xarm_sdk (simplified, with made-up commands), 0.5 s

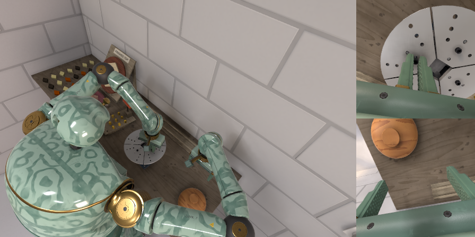R 409 -320 192, 0 0 -100, 13 99 0, 99. L 380 -65 135, 0 0 -100, -22 98 0, 9. Base. Camera -29 -420 992, 58 33 -75, 59 -80 10
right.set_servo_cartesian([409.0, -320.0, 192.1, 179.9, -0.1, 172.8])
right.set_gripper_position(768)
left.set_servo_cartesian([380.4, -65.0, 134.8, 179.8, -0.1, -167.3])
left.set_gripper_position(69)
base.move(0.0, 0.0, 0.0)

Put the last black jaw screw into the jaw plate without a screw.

right.set_servo_cartesian([409.1, -319.8, 192.2, 180.0, -0.1, 172.8])
left.set_servo_cartesian([381.0, -64.3, 128.3, 179.8, -0.1, -167.6])
left.set_gripper_position(0)
